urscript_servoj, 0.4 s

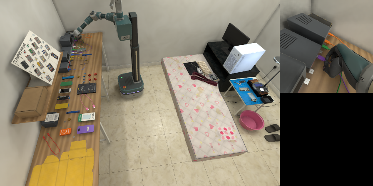R joints 85 42 -121 61 -119 69 -41, 648 -432 23, 26 -4 -96, -13 -99 0, 0, tips 17 37 106, 19 53 108, 7 44 69, -10 41 61, -22 40 55. Torso joints 703. Base. Camera 262 1647 1305, -15 -58 -80, -97 26 -1
servoj([1.4871, 0.7245, -2.1089, 1.0721, -2.0757, 1.2122, -0.7081])
rq_move(255)
set_thumb([0.017, 0.037, 0.106])
set_index([0.019, 0.053, 0.108])
set_middle([0.007, 0.044, 0.069])
set_ring([-0.010, 0.041, 0.061])
set_little([-0.022, 0.040, 0.055])
set_torso([0.703])
set_base([0.000, 0.000, 0.0000])

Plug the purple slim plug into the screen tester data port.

servoj([1.4603, 0.6585, -2.0868, 0.9458, -2.0298, 1.2274, -0.7321])
set_thumb([0.018, 0.043, 0.103])
set_index([0.021, 0.046, 0.104])
set_middle([0.007, 0.044, 0.068])
set_ring([-0.010, 0.042, 0.060])
set_little([-0.021, 0.040, 0.054])
set_base([0.000, 0.000, -0.0011])
